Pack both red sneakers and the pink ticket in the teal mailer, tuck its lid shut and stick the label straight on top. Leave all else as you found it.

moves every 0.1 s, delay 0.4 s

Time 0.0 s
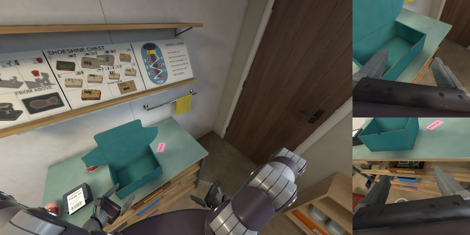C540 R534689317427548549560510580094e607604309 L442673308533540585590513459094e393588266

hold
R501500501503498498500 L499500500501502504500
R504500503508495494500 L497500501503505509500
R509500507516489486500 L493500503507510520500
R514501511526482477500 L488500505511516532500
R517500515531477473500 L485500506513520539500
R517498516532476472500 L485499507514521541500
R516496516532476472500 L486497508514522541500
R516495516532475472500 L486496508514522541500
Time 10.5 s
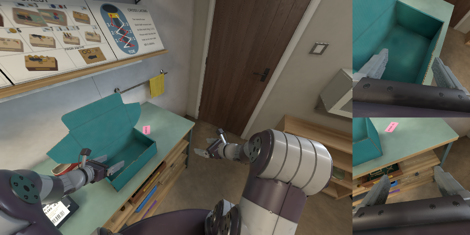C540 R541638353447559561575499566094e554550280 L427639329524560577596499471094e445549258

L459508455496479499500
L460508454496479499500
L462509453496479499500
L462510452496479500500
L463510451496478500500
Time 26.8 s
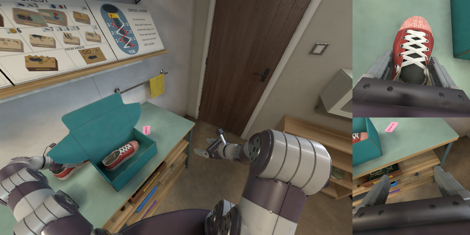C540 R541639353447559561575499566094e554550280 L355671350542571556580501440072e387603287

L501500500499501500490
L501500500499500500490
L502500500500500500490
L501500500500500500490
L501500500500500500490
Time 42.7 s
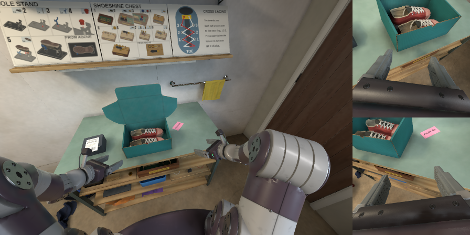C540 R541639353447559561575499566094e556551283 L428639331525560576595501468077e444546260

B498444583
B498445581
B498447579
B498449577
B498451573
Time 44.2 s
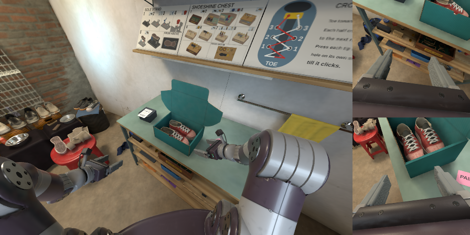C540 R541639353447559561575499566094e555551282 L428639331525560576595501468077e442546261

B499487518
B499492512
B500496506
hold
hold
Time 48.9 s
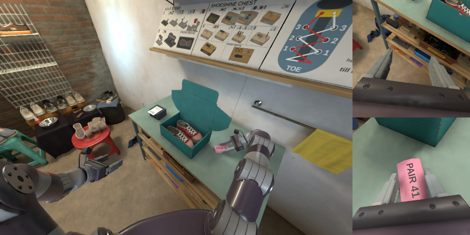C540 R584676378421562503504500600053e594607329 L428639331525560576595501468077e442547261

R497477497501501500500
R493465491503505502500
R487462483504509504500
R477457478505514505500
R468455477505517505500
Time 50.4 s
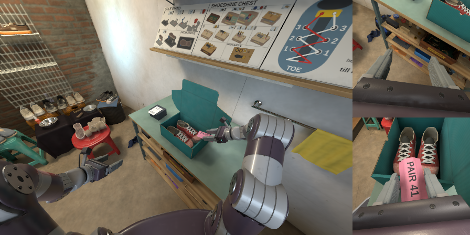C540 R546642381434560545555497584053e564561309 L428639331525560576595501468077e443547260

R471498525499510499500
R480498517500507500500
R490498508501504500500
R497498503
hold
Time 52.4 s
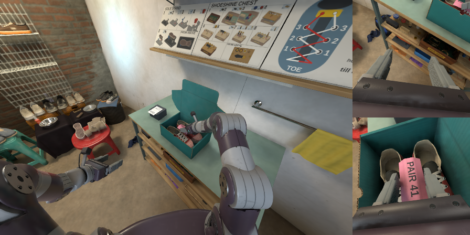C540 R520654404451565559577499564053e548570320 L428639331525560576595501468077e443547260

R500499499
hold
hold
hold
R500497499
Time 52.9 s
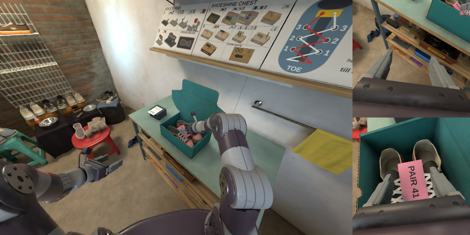C540 R520654404451565559577499564077e548570320 L428639331525560576595501468077e443547260

R500490499
R501481498
R504475490
R508475479500500501500
R514481465501500501500
R518489453502499501500
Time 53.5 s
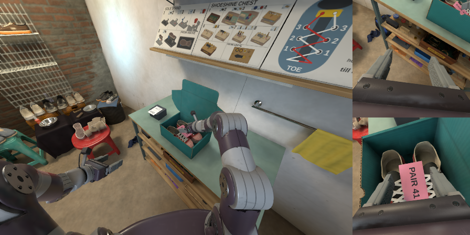C540 R520650404452565559577499564077e548567318 L428639331525560576595501468077e443547260

R520492447
R520493447501499502500
R520494446501498502500
R520495447501498501500
R518495453500499501500
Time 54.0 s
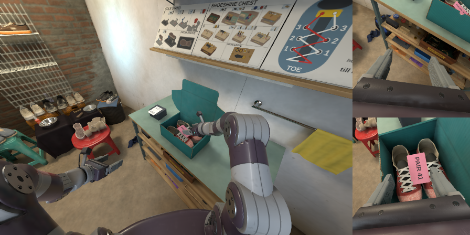C540 R528642384450563560577499564077e552557301 L428639331525560576595501468077e443547261

R515496459500499501500
R511497469500499501500
R507498479
R504499490
R502500497
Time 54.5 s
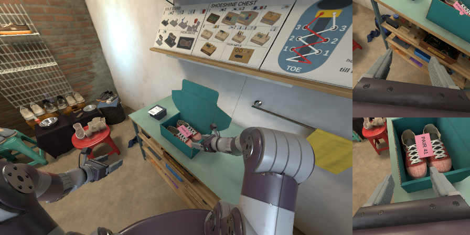C540 R538639358448559561576499565077e553551282 L428639331525560576595501468077e443547261

hold
hold
B501501498
B504506491
B508512481
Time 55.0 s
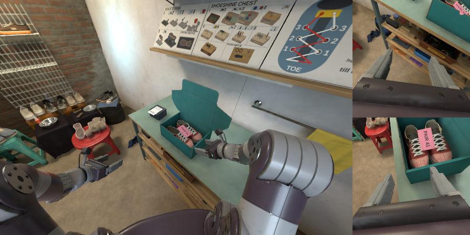C540 R540638353447559561575500566077e553549280 L428639331525560576595501468077e443547261

B512518471
B516524462
B520529453
B524534445
B527538439
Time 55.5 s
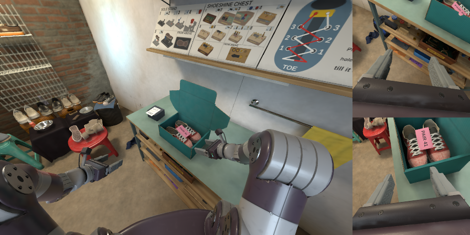C540 R540638353447559561575500566077e553549280 L428638331525560576595501468077e442547261

B530542432
B532544427
B534547423
B536548420
B536549420
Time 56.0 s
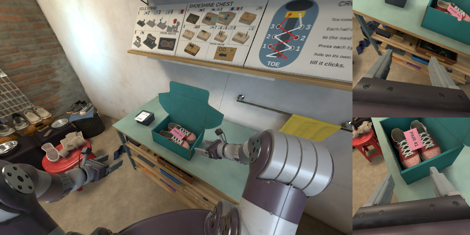C540 R540638353447559561575500566077e553549280 L428638331525560576595501468077e442547261

B536549420
B535548421
B534546423
B533544427
B530541433
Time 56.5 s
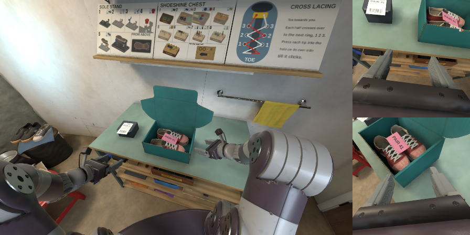C540 R540638353447559561575500566077e554549280 L428639331525560576595501468077e443547261

B527537439
B523533446
B519528455
B516523463
B512517473
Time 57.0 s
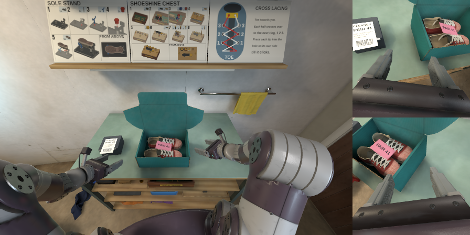C540 R540638353447560561575500566077e554549280 L428639331525560576595501468077e443547261

B507511482
hold
hold
hold
hold
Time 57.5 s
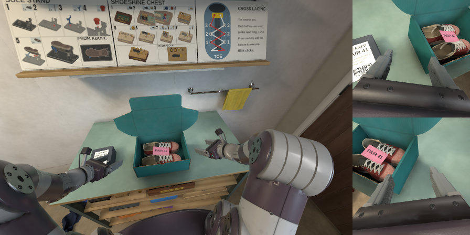C540 R540638353447560560575500566077e554549279 L428639331525560576595501468077e443547260

R499500500
hold
hold
hold
R504496510500500500517 L494496508500500500517
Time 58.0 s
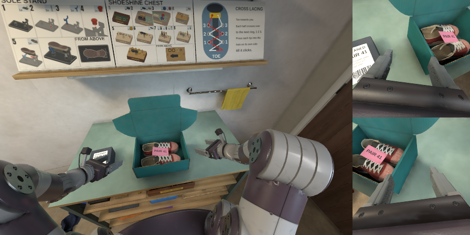C540 R540638353447560561575500566077e553549280 L428639331525560576595501468077e443547261

R508493522e503501506 L487492519e490497512
R512489535 L479488530
R516486544499501499500 L473485538499499500500
R519484550499502499500 L470483542
R520483552499502499500e515495538 L469482544499499501500e491504512
R521483552499502498500 L468482544498499501500
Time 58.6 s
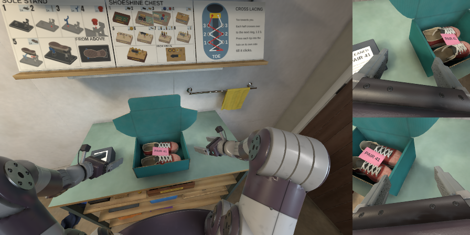C540 R542637359447560560575500566094e555551284 L424637337525560576595501468094e439547265

R521484552 L468481544498499500500
R519483552500502499500 L468482544499499499500
R516482550499502499500 L472482544500498499500
R504484545499502499500 L480484542500498500500
R492487537500502499500 L491488537500498501500
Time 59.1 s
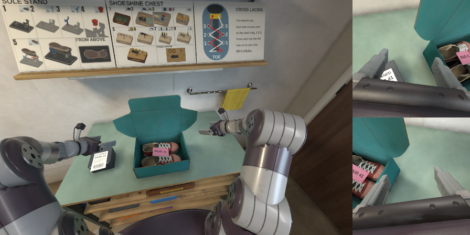C540 R552629387450563559576500565094e562552303 L407629360524563574595500469094e430552277

R487489526 L499492529501498502500
R487492516 L503494520501499502500
R492496507 L503496509
R497498501501501500500 L501498502501499501500
R500498499
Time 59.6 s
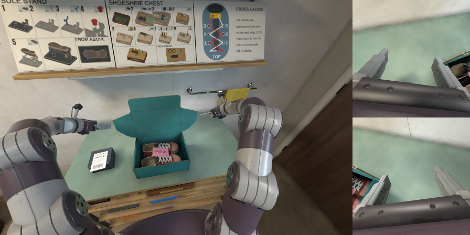C540 R554621410452565559578501563094e563559315 L396622381523565573596499471094e424559289

hold
hold
hold
R493500492e495501493 L510501495e506502496
R486500485 L518502489
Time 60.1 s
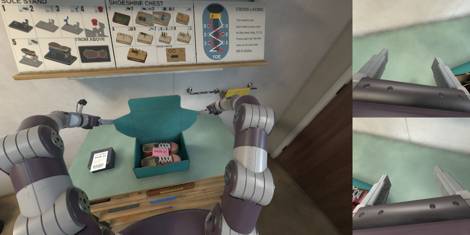C540 R551620414453565560578500562094e562559317 L397621386521565573596501472094e424559291

R489499478 L518500482500501499500
R495498474 L514499477
R495500472 L513500476
R493500472 L515500476499500500500
R491500474 L517501478
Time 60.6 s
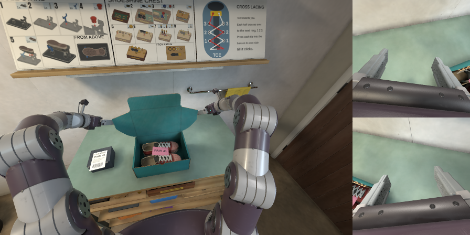C540 R547618408453564561579499562093e559555311 L403620382521564573596501472094e428556287

R489500475 L519501480
R486500476 L521501482
R485500477 L522500484
R483500480500497500500 L523500487499503500500
R482500483499494500500 L522500491499506499500
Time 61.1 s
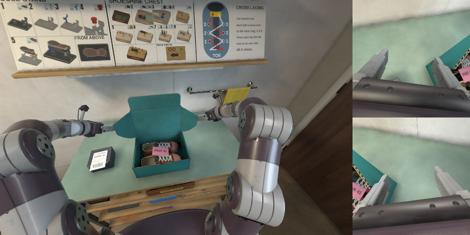C540 R544619394453564560579500562093e557549301 L410620370521565573596500472094e434550278

R485500490499492500500 L517500496499509499500
R488499496499489500500 L513500500499511499500
R490500498498488500500 L510500502499512499500
R491500499498488500500 L509499502499512500500
R491500499499488501500 L509499501499512500500
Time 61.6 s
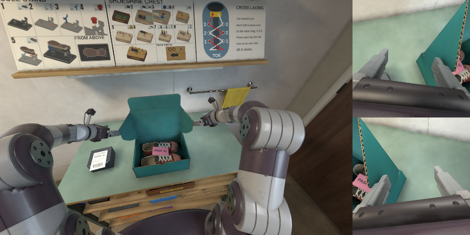C540 R536619385449565557574500567093e554547295 L421620365527565571593500464094e439548274

R491500498499488501500 L510499501499512499500
R490500498499488500500 L510499502499511499500
R490500498499488500500 L510499502499511499500
R490500499498489501500 L510500502499512499500
R490500499498489501500 L510500503499512498500
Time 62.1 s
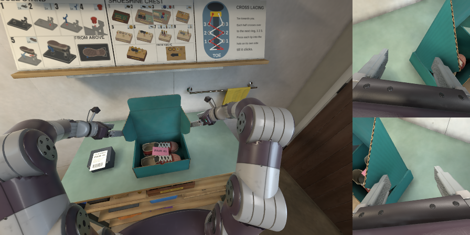C540 R531619385437566541557502582093e555549301 L426621366543567561583498444094e435550279

R490499499499488501500 L510500503499511498500
R489500499499488501500 L510500503499511499500
R489500499498489501500 L510499502499512499500
R490500498498489500500 L511499502499512498500
R489500498499489501500 L511500502499511498500
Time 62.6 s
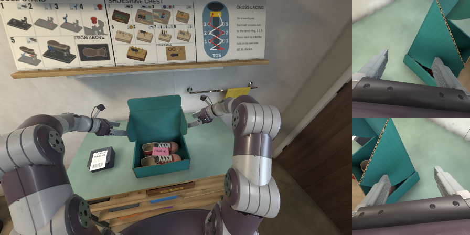C540 R525620385430567524537505593093e556553309 L431621368556567548569494428094e432554286

R488500498499489501500 L511500502499511499500
R488501497498489501500 L512500502498511499500
R488501497498489501500 L513500502498511498500
R488501497498488501500 L513500502499511498500
R488501497498489501500 L513500501499511498500
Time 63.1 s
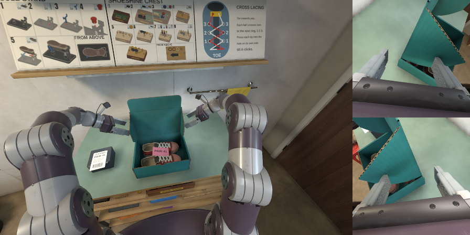C540 R519620384426567506516509598094e555558317 L437622370567567532550491414094e430559294

R489500497498490501500 L512500501499510498500
R490500497499491501500 L510500501499509498500
R494500498499495501500
hold
L501499499
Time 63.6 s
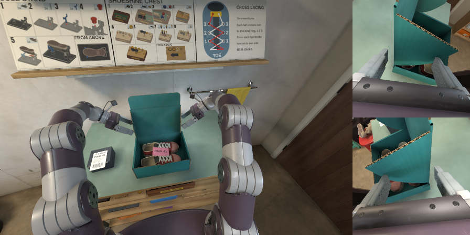C540 R513621383426565487494513599094e552565325 L444622371574565515531486406094e430566302

L501499499500500500500
hold
hold
R499500491504498501480 L505500492504502501480
R498501481509497502500 L510501483509503501500
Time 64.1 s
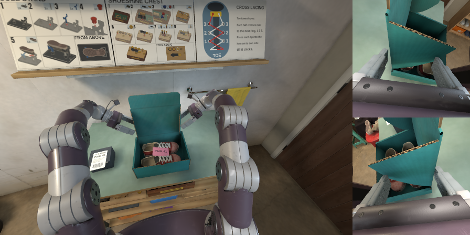C540 R512621383426565483489514598094e552567327 L445622372576565511526485405094e430568304

R500503474512498502500 L509504476512502502500
R503506473513499502500 L506508473513501503500
R504511474513500502500 L505512474513500503500
R504515476513500502500 L504515475513500503500
R503517478513500502500 L504518477513500503500
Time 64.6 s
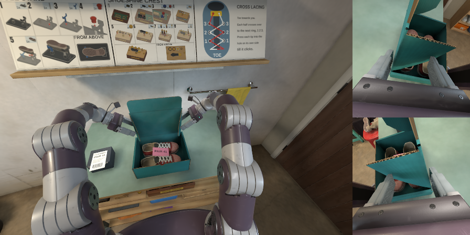C540 R511622376425564488486503599074e552561319 L448623366575565516523497403075e432562297

R503519480513500502500 L504520479513500503500
R503518483512500501500 L503519482511500503500
R502516486510500501500 L502518486509500502500
R501510492506500501500 L501511491505500501500
L501505496
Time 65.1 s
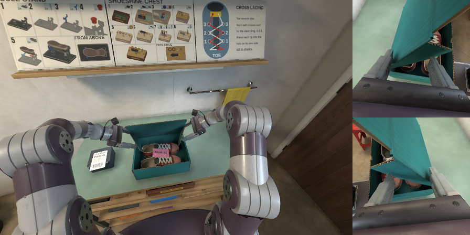C540 R513630365421562504487476596074e553554308 L450632354571562533522524406075e435555286

R500499499
hold
R501498499500500500508
R511499501
R524499503499501500500
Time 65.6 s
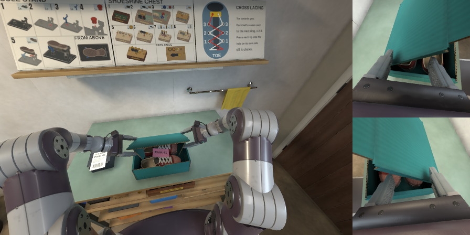C540 R514635361421560510487466593074e554554305 L451636350570560539521534408075e436555283

R531497502493502500500
R531495499486504501500
R522492493476508502500
R510489486467511503500
R504486483461512503500
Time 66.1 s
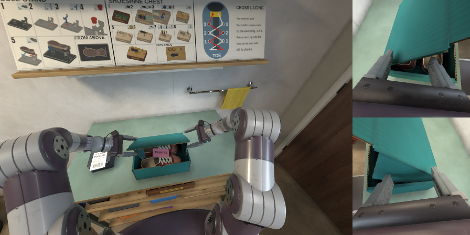C540 R523635362421560508488470595082e557555307 L451636350570560538521534408075e436555283

R504485483459512503500
R503484483459512503500
R503484483459512504500
R502484484459513504500
R501484486460512503500
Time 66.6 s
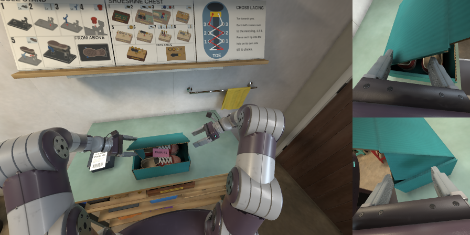C540 R530629356418556489507530595082e561556310 L451636350570560538521534408075e436555283

R500485486461511503500
R499486488465511504500
R499487489469510503500
R500488491472508503500
R499490492475507502500
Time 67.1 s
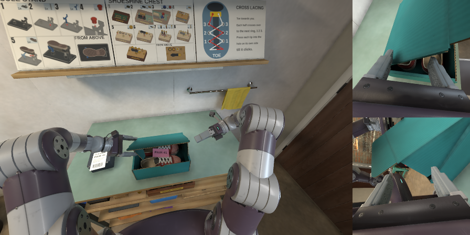C540 R530620348411537474522586546082e564558313 L451636350570560538521534408075e436555283

R499491493479507502500
R500491494481506502500
R500493494482505502500
R500494495484505501500
R500493495486504501500
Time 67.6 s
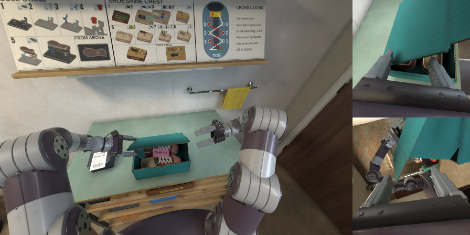C540 R530615344405520475522597494082e566558312 L451636350570560538521534408075e436555283

R500493496487504501500
R499494496488504501500
R500495496488504501500
R500496497489503501500
R500496497490503501500
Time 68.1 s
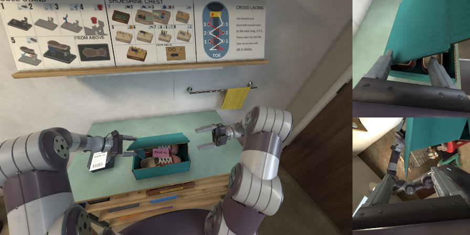C540 R530611341403511480518591463082e567557310 L451636350570560538521534408075e436555283

R500495497490503501500
R500495496491503501500
R500496497492502501500
hold
R500499499499501500500
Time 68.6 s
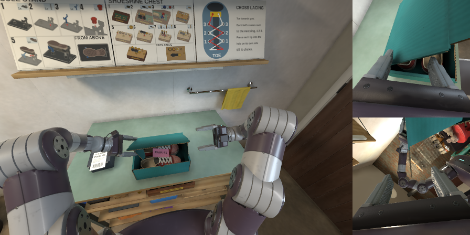C540 R530609340401505485513581443082e568556308 L451636350570560538521534408075e436555283

hold
R500499498500500500500
hold
R500499499
R495500498500500500460
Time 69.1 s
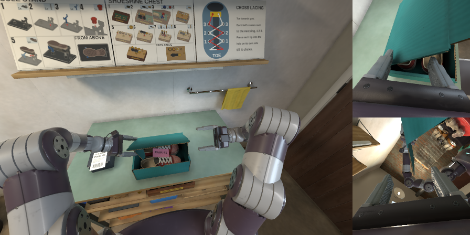C540 R530608340401504487511577437082e568555307 L451636350570560538521534408075e436555283

R488501496500500500460
R482501495500500500460
R480501495500500500488
R481500496
R483500497
R487500498
